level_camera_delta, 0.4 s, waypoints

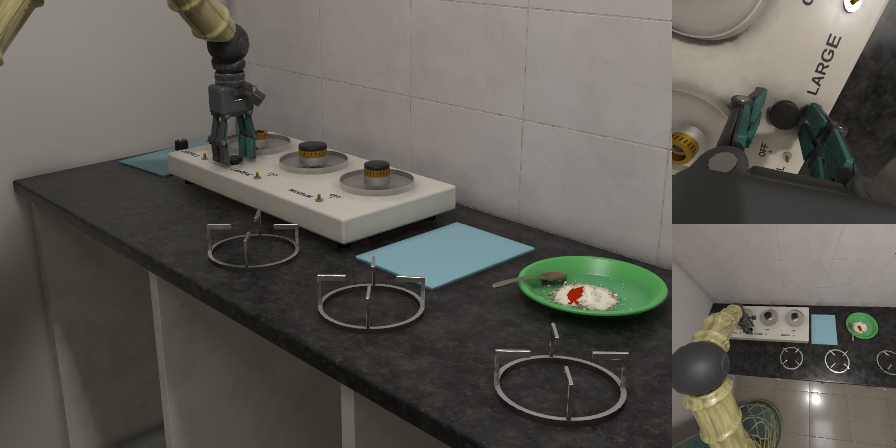R -229 503 1871, -1 100 0, -77 -1 -64, 54. Base. Camera 597, -1 34 94, 100 2 0

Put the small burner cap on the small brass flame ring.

R500500500500500500476 B500500500
